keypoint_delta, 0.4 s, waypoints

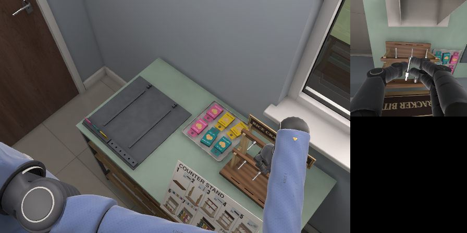R 307 1285 558, -4 99 11, -72 -10 68, 4, tips 0 -12 176, 15 14 177, -15 15 178. Base. Camera 1620, -4 85 53, 100 4 0

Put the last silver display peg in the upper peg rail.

R548532502512500483515505473t500507497i500496499m500494498 B500500500
